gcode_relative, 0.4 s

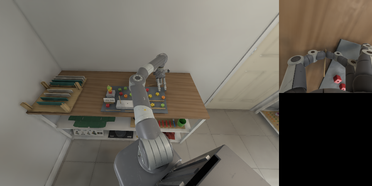R 565 -490 22, -9 3 -100, -93 35 9, 0, tips 0 -12 158, 30 115 166, 0 10 160, -30 115 166. Base. Head -33 49. Camera 5 114 788, 55 -36 -75, -55 -84 0

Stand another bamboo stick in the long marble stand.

G91 G1 X0.1 Y1.2 Z60.8 A-5.3 B1.5 C10.2 S0.3
M100 (index) 0.0 -4.3 3.9
M100 (ring) 0.0 -4.3 3.9
